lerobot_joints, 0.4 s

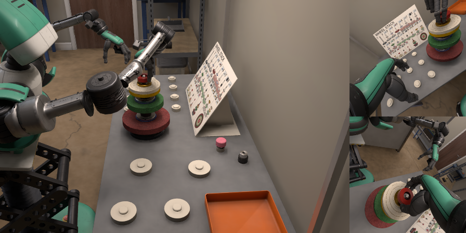R joints 116 9 -83 62 131 -87 -61, 502 84 1034, 0 -1 -100, -49 87 0, 45, tips 15 17 124, 24 77 125, 6 77 125, -9 40 60, -21 39 54. L joints 110 106 -75 125 106 -71 9, 407 354 999, -4 -16 -99, -97 26 0, 80, tips 15 1 124, 24 -94 125, 6 -95 125, -10 -40 66, -22 -39 59. Torso joints 168. Base. Camera 371 -1066 1574, 18 83 -53, 98 -21 0
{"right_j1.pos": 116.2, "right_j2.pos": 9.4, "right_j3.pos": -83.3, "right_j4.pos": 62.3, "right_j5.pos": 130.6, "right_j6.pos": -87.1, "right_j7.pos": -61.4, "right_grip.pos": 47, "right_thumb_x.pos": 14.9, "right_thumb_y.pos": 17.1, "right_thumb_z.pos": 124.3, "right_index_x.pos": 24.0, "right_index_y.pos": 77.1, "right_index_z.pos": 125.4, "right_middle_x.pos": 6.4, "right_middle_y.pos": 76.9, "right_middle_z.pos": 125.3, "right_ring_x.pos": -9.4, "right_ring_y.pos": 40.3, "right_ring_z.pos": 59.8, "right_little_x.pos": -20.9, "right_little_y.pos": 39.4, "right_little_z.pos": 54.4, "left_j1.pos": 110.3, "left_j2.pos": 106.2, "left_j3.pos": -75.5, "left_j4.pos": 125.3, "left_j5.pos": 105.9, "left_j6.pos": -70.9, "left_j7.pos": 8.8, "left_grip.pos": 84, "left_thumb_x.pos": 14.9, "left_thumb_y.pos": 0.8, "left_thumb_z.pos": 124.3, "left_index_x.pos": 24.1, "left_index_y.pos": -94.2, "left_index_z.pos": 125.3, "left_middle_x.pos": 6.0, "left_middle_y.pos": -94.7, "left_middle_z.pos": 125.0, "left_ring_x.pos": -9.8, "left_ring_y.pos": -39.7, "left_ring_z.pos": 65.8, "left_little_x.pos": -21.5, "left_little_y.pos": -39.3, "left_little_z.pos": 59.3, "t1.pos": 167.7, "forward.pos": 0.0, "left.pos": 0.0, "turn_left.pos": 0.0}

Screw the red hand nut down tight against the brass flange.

{"right_j1.pos": 128.2, "right_j2.pos": 23.1, "right_j3.pos": -95.6, "right_j4.pos": 91.0, "right_j5.pos": 113.8, "right_j6.pos": -57.4, "right_j7.pos": -0.7, "right_grip.pos": 31, "right_thumb_x.pos": 16.1, "right_thumb_y.pos": 37.9, "right_thumb_z.pos": 120.1, "right_index_x.pos": 22.4, "right_index_y.pos": 66.9, "right_index_z.pos": 124.1, "right_middle_x.pos": 6.2, "right_middle_y.pos": 65.7, "right_middle_z.pos": 122.9, "right_ring_x.pos": -9.9, "right_ring_y.pos": 40.8, "right_ring_z.pos": 57.3, "right_little_x.pos": -21.1, "right_little_y.pos": 40.6, "right_little_z.pos": 51.3, "left_j1.pos": 110.2, "left_j2.pos": 106.2, "left_j3.pos": -75.6, "left_j4.pos": 125.2, "left_j5.pos": 105.8, "left_j6.pos": -70.8, "left_j7.pos": 8.7, "left_grip.pos": 83, "left_thumb_x.pos": 15.0, "left_thumb_y.pos": 0.8, "left_thumb_z.pos": 124.4, "left_index_x.pos": 24.1, "left_index_y.pos": -93.8, "left_index_z.pos": 125.2, "left_middle_x.pos": 6.0, "left_middle_y.pos": -95.0, "left_middle_z.pos": 124.9, "left_ring_x.pos": -9.8, "left_ring_y.pos": -39.9, "left_ring_z.pos": 65.4, "left_little_x.pos": -21.5, "left_little_y.pos": -39.5, "left_little_z.pos": 59.6, "t1.pos": 168.0, "forward.pos": 0.0, "left.pos": 0.0, "turn_left.pos": 0.0}
